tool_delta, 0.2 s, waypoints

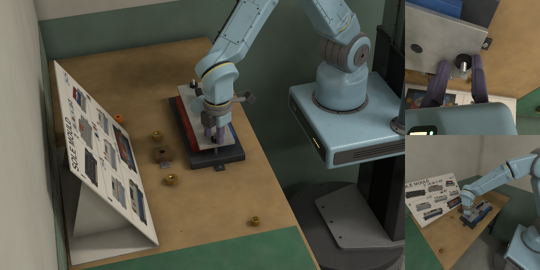R -7 1030 1304, -1 100 0, 69 0 -73, 33. Base. Camera 1106, -3 62 79, 100 4 0

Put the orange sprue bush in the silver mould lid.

R500503490 B500500500
